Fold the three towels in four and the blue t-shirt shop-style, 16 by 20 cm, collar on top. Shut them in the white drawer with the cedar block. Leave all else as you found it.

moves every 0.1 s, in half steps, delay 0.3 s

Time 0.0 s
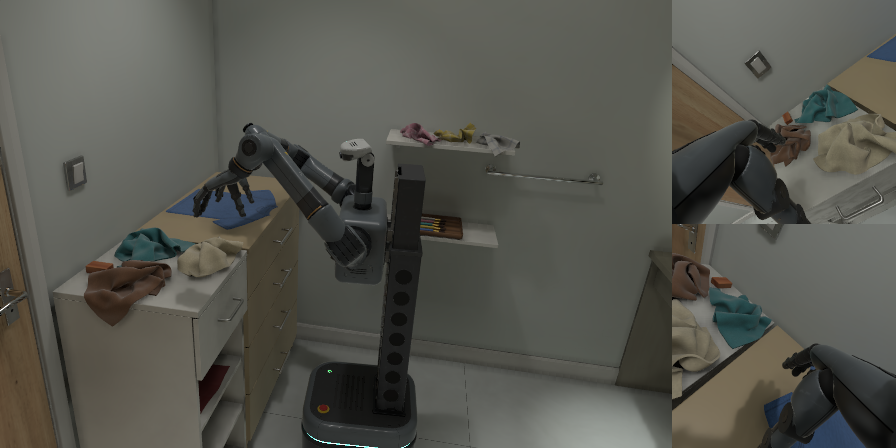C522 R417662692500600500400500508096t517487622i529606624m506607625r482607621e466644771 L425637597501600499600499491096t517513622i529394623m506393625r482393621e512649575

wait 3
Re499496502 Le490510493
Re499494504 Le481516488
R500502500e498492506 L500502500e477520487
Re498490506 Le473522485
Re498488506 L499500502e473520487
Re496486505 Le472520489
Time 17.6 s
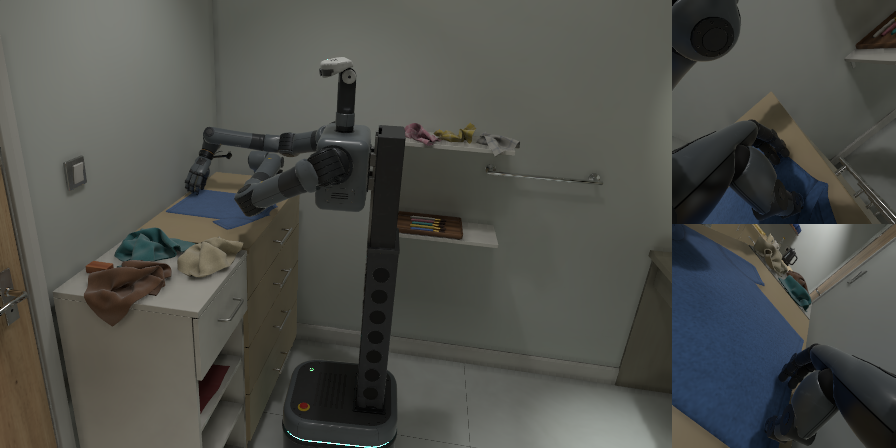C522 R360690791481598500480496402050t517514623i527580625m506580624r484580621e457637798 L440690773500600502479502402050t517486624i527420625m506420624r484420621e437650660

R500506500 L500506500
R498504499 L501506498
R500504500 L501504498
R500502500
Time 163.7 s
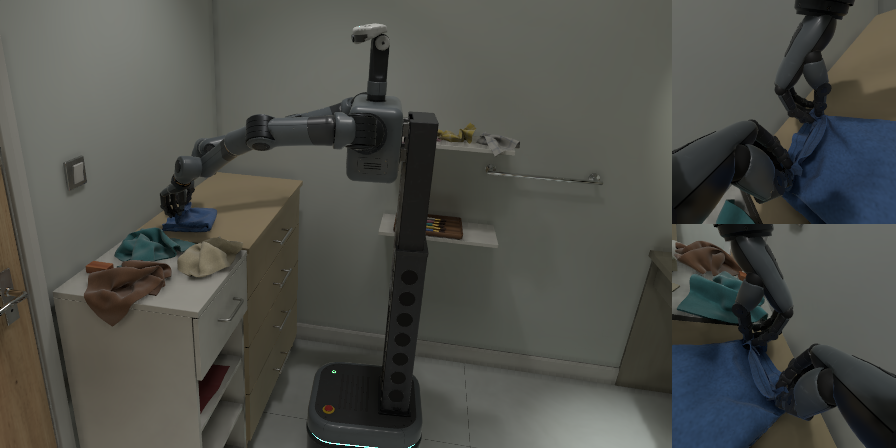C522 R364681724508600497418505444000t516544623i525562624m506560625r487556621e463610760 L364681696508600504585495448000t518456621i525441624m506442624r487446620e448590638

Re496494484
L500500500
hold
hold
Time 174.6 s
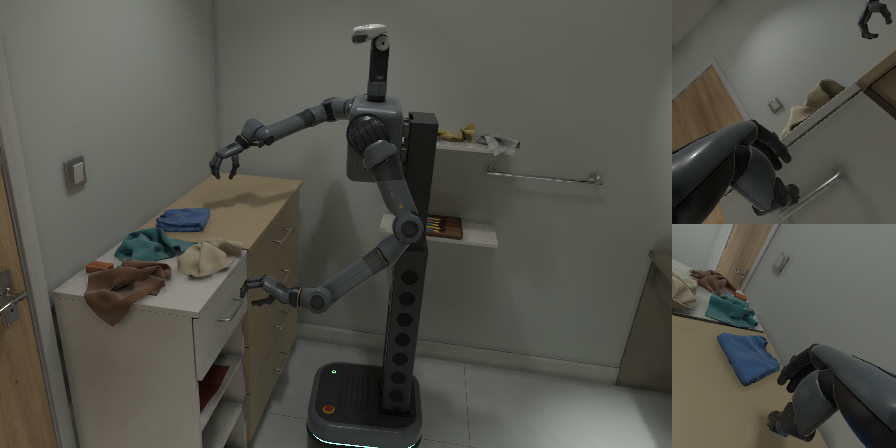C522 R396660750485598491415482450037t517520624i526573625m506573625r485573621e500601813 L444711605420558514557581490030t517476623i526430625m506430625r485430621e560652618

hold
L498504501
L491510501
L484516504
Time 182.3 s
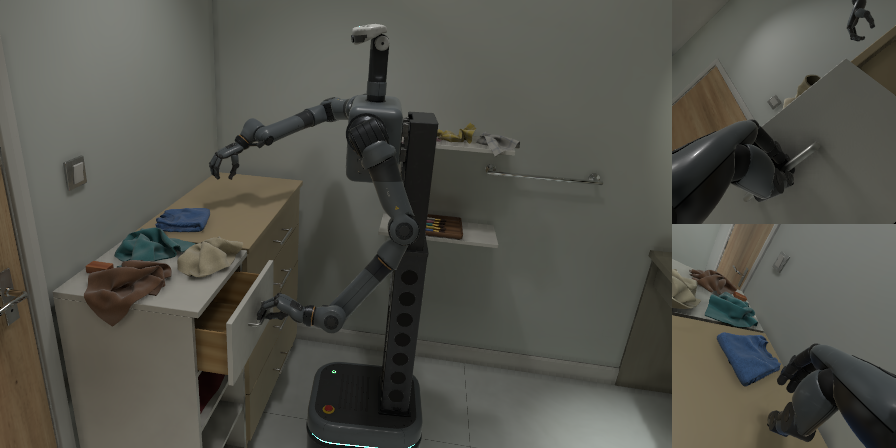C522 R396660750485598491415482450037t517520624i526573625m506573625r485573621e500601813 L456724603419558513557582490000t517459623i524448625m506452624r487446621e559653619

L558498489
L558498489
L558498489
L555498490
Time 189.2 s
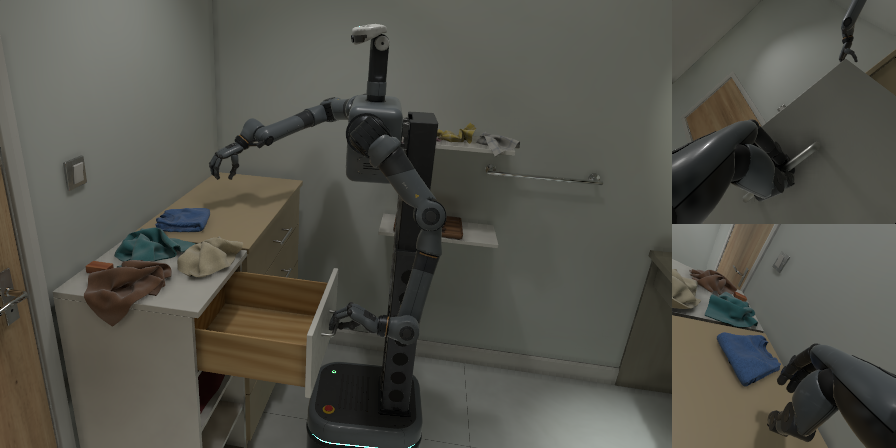C522 R396660750485598491415482450037t517520624i526573625m506573625r485573621e500601813 L510724594419558514557582490000t517459623i524449625m506453623r487447620e576640618

Lt503484494i499514494m500504498r500501500
Lt501497499i500502499m500501499r500501500
Lt500501500i500499500m500499499r500499500
Lt500501500i500499500m500498500r500498500
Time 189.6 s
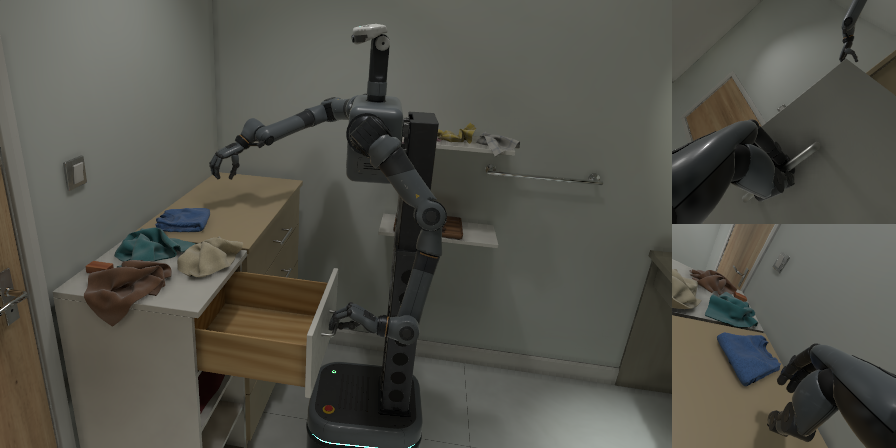C522 R396660751485598491415482450037t517520624i526573625m506573625r485573621e500601813 L510724594419558514557582490000t517460623i524449625m506453623r487448620e576640618

Lt500502500i500499500m500498500r500497500
Lt500502500i500498500m500498500r500497500
Lt500508500i501488501m500490501r499493500
Lt500513500i502482500m500482501r499491500
Lt500515500i502484499r499486500
Lt500509500i501492499m500488501
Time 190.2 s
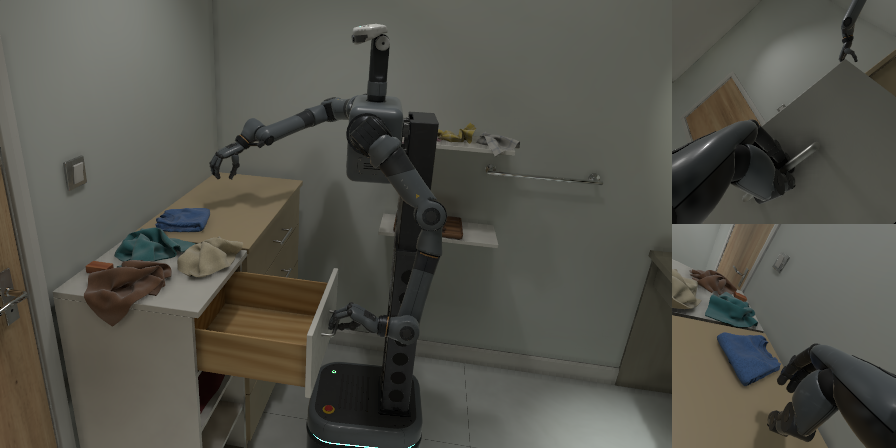C522 R396660751485598491415482450037t517520624i526573625m506573625r485573621e500601813 L510724594419558514557582490000t517463623i524446625m506449623r487444620e576640618

hold
hold
Lm500499500
hold
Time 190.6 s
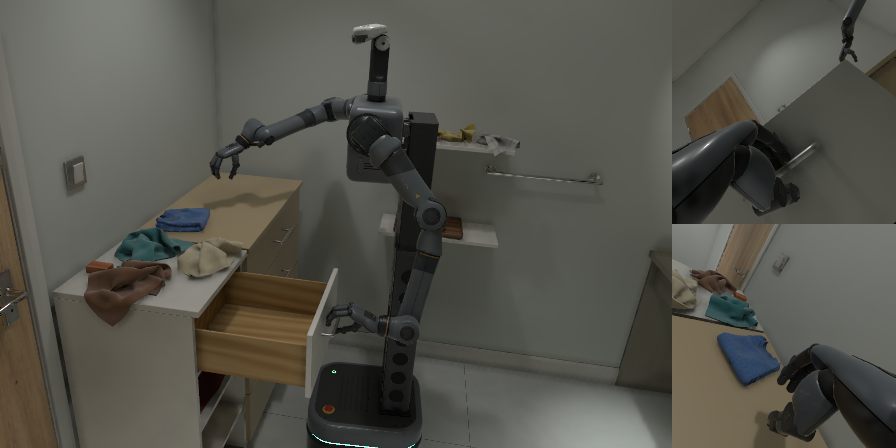C522 R396660751485598491415482450037t517520624i526573625m506573625r485573621e500601813 L510724594419558514557582490031t517477623i526429625m506431625r485430620e576640618

hold
hold
hold
hold
Li500501500
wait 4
Li500499500m500499500
hold
hold
hold
Le501488475
L498500499e501478454
Le497478449
Le492478451
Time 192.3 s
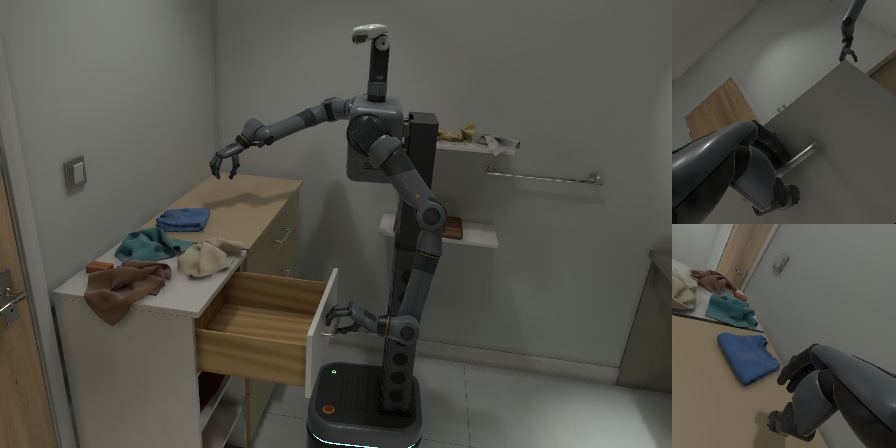C522 R396660751485598491415482450037t517520624i526573625m506573625r485573621e500601813 L510724594419557514556582490032t517477623i526429625m506430624r485429620e576640618

Le488480450
Lm500499500e484480451
Le479482452
Le473484452
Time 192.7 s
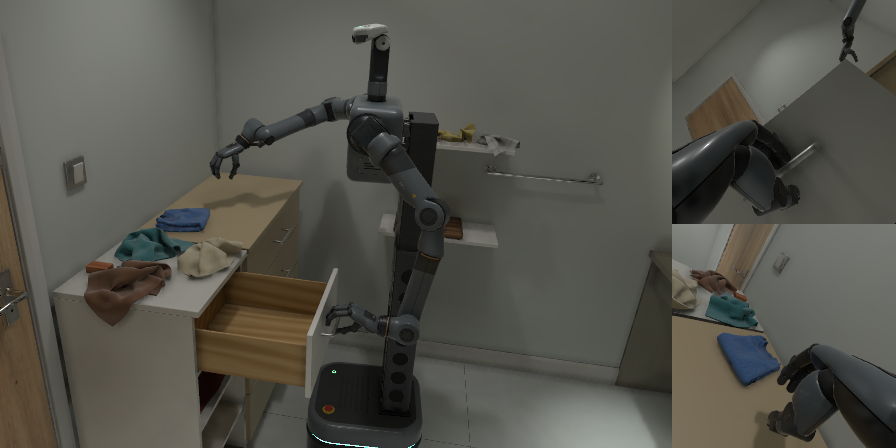C522 R396660751484598491415482450037t517520624i526573625m506573625r485573621e500601813 L510724594419557514556582490032t517477623i526429625m506430624r485429620e576636607

Le469486453
Le464488455
Lm500499501e460490459
Le457494462
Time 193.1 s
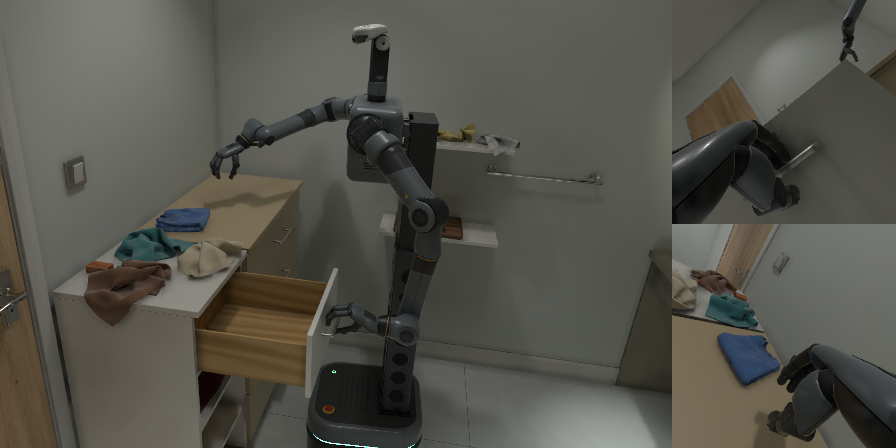C522 R396660751485598491415482450037t517520624i526573625m506573625r485573621e500601813 L510724594419557514556582490032t517477623i526429625m506429624r485429620e571632597

Le461496469
Re502512499
Re505524497
R499500498t500498500i500502500m500502500r500502500e504528495 L500498500m500499500
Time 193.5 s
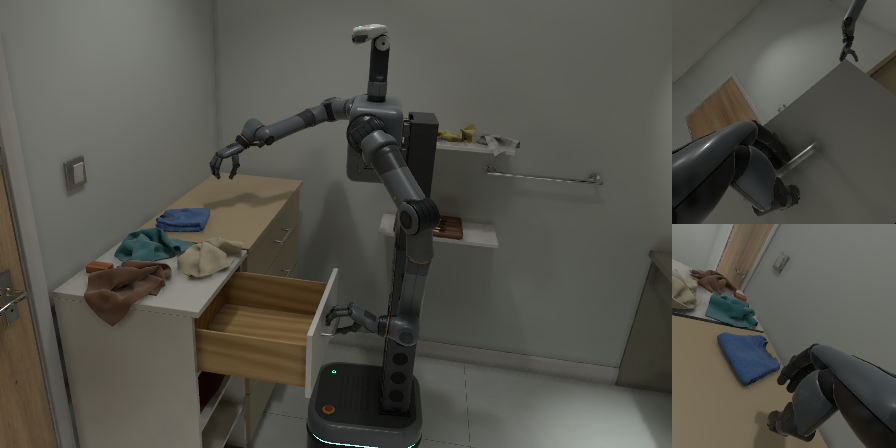C522 R396660751485598491415482450037t517520624i526573625m506573625r485573621e500601813 L510724594419557514557582490032t517477623i526429625m506429625r485429620e563630588

R491504489501498498500t500493500i501507500m500508500r499508500e491524489 L513492498
R480506477t500487500i501513500m500513500r499513500 L528486496
R470508461503494497500t500488500m500512500r499512500 L537478495m500501500
R465512451504492495500i501507500 L536466492
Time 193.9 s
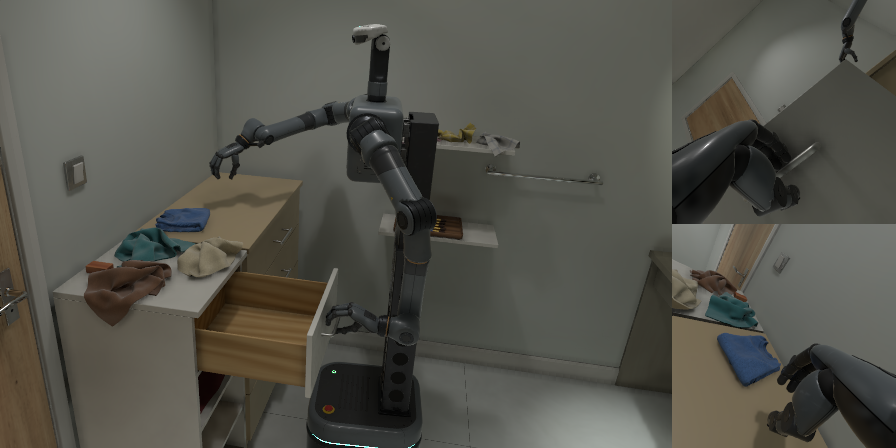C522 R396660750485598491415482450038t517519624i526574625m506574625r485574621e501605812 L510723594419557514556582490032t517477623i526429625m506429625r485429620e560630586

R460512448504490495500 L525450495e508452473
R457514449504490495500 L511434499e501436463
R456514451503488497500 L503420503
R460514454503488497500 L500412506499500502500
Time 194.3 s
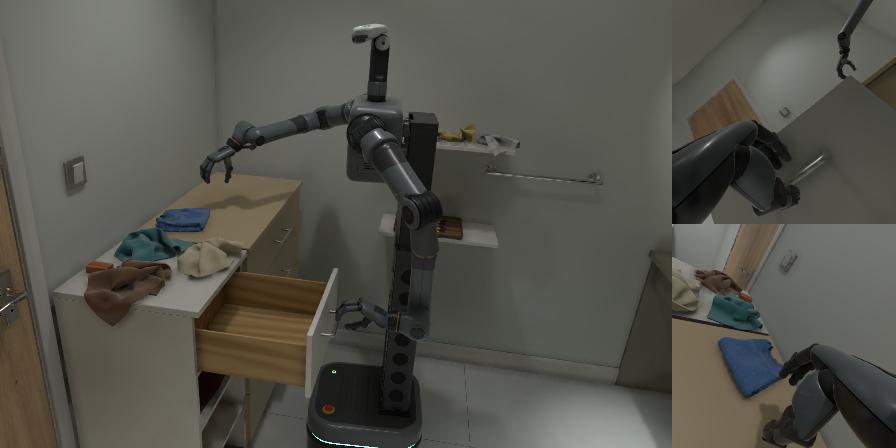C522 R390662741489599492417486446064t517507624i527586625m506587625r484587621e493609806 L518717592420558514557582490032t517477623i526429625m506429625r485429620e563625584

R462512459503488497500 L501414509e480420464
R466512462503488497500 L503422511
R471512464503490497500 L500438515501500502500e475450480
R475512467502492499500 L494452519e470466482
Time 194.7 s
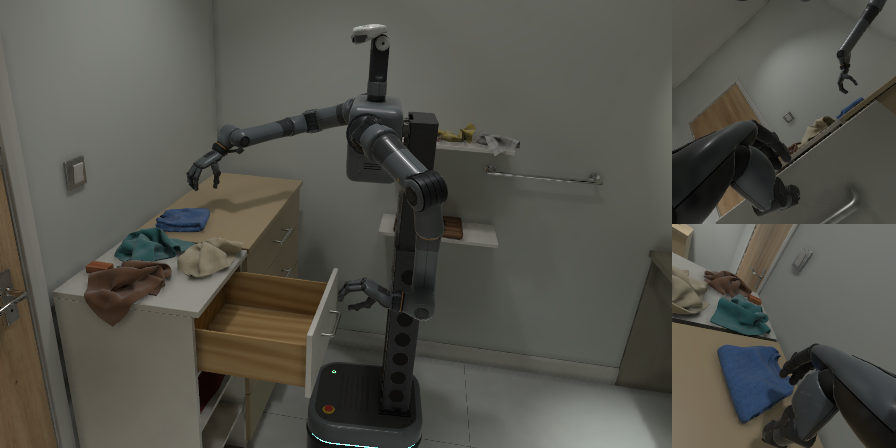C522 R381665731493600494422491438064t517506624i527587625m506588625r484588621e481610795 L519699593420558513557581490032t517477623i526429625m506429625r485429620e563608576

R478514470502492501500 L482460530501500504500e465476483
R480516471502492499500 L474464544501500504500e467482486
R479512473502494499500 L464466556501502504500e472486489
R480514475502494499500 L455470564e477494493
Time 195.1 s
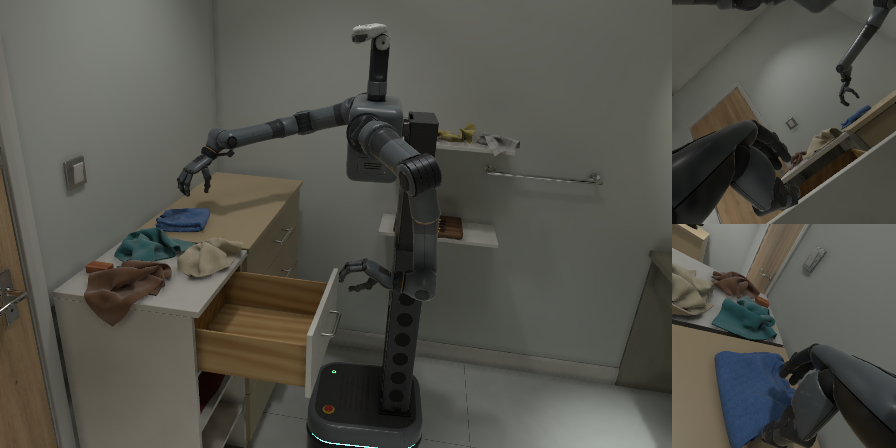C522 R375668723496600496427494432064t517506624i527587625m506588625r484588621e473610785 L518687597419557514557582490032t517477623i526429625m506429625r485429620e557596571

R482512476502494501500 L449472572501500502500e479498494
R486512477502494501500 L447474576501500502500e478510495
R487514481502494499500 L447480576501502504500e488518498
R486514483501494498500 L447484578
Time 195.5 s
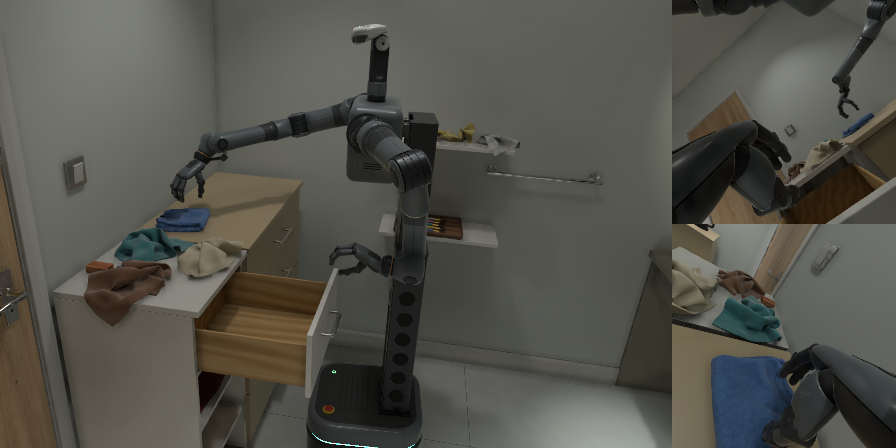C522 R370672717497600497431496428064t517506624i527587625m506588625r484588621e468611775 L509680610418556514555583490032t517477623i526429625m506429625r485429620e551593568

R490514486501494498500 L450488575501500502500
R493516489 L455494570501500502500
R494514492502498501500 L459498567
R494514494 L461502565501502502500
